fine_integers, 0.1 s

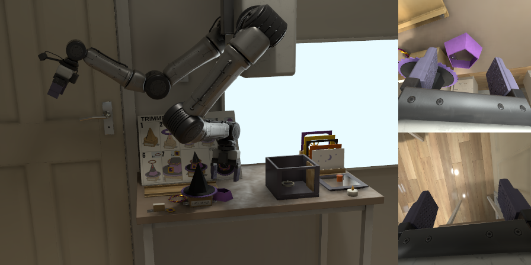R 725 -170 410, 50 0 -87, 0 -100 0, 94. L 120 -36 74, 11 16 -98, -88 48 -2, 77. Base. Camera 399 1548 628, -11 -97 -23, -99 13 -3
72541,-16988,41047,-30332,61,-8129,9400,11953,-3552,7443,-15114,25456,1180,7669,0,0,0

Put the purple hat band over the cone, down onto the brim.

72531,-16988,41043,-30335,61,-8128,9400,12092,-3378,5142,-15114,25453,1175,7669,0,0,0
